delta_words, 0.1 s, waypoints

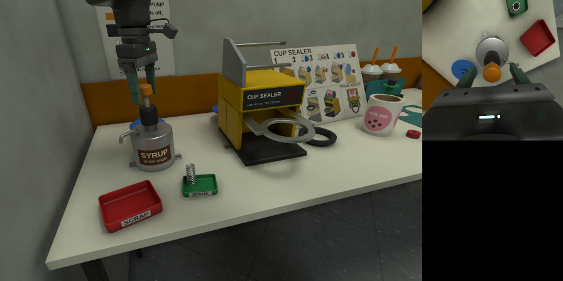R -171 167 561, 0 100 0, -18 0 -98, 78. Camera 372, -1 48 88, 100 2 0

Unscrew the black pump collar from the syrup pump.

R right 1 down 14 cw 2
